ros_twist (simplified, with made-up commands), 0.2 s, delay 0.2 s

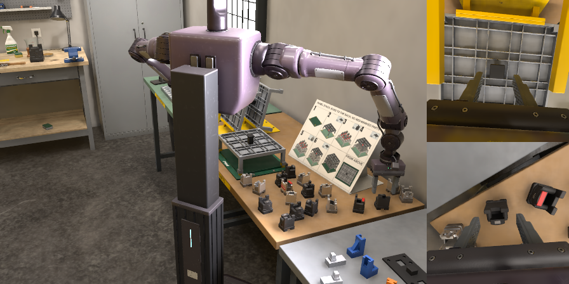R 263 -598 78, 0 0 -100, -43 90 0, 61. L 628 302 186, 66 -57 -49, 65 76 0, 50. Base. Camera -1256 -723 906, 79 45 -41, 49 -87 -2

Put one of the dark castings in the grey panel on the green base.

right_twist: {linear: {x: 0.001, y: 0.001, z: -0.102}, angular: {x: 0.00, y: 0.00, z: 0.00}}
right_gripper: {position: 0.061}
left_twist: {linear: {x: -0.001, y: 0.002, z: 0.000}, angular: {x: 0.00, y: 0.00, z: 0.00}}
left_gripper: {position: 0.050}
cmd_vel: {linear: {x: 0.000, y: 0.000}, angular: {z: 0.00}}
